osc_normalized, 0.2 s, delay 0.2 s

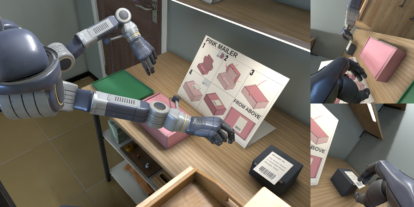R 557 -357 136, 41 -48 -78, 47 -62 63, 26, tips 15 27 125, 24 67 126, 6 67 125, -10 40 66, -21 39 60. L 602 96 170, 30 -17 -94, 26 96 -10, 24, tips 15 -27 124, 23 -66 125, 6 -66 125, -10 -40 66, -21 -39 60. Base. Camera 5 -684 789, 49 60 -63, 77 -63 -1

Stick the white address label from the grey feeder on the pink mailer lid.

[0.030, -0.223, -0.119, -0.139, -0.085, -0.046, 0.69, 0.006, 0.046, -0.013, 0.000, -0.020, -0.006, 0.000, -0.020, -0.007, 0.000, 0.006, -0.013, -0.001, 0.000, -0.013, 0.000, 0.000, 0.000, 0.000, 0.000, 0.000, 0.50, 0.000, 0.000, 0.000, 0.000, 0.000, 0.000, 0.000, 0.000, 0.000, 0.000, 0.000, 0.000, 0.000, 0.000, 0.000, 0.000, 0.000, 0.000]
